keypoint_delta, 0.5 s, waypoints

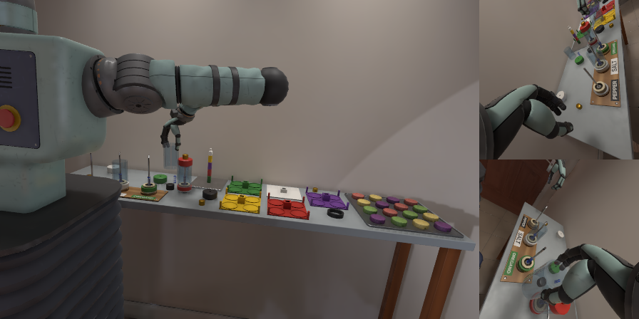R -223 200 921, 1 100 0, -77 1 64, 47, tips 13 9 104, 20 69 106, 5 69 105. L -672 196 968, 0 100 0, -72 0 -70, 23, tips 13 -22 105, 20 -57 106, 5 -57 106. Base. Camera 1244, 2 24 97, 100 -8 0

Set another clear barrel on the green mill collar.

R429435514479499501519499499t501508499i500496500m500496499 L500500500t500500500i500500500m500500500 B500500500
